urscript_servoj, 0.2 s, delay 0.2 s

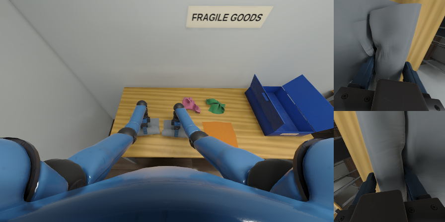R joints -15 27 46 12 -105 -70, 430 -76 34, -56 6 -83, 83 -7 -56, 61. L joints -3 29 43 5 -106 -81, 453 173 36, -56 -6 -83, -82 -7 56, 61. Torso joints 790. Base. Head 0 58. Camera 99 0 902, 53 0 -85, 0 -100 0
servoj([-0.2606, 0.4710, 0.8037, 0.2084, -1.8307, -1.2264]) # right
rq_move(89) # right
servoj([-0.0599, 0.5063, 0.7481, 0.0953, -1.8420, -1.4202]) # left
rq_move(89) # left
set_torso([0.790])
set_base([0.000, 0.000, 0.0000])
set_head([-0.0013, 1.0111])

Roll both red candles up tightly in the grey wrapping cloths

servoj([-0.0599, 0.5066, 0.7469, 0.0955, -1.8414, -1.4204]) # left
set_base([0.000, 0.000, -0.0002])
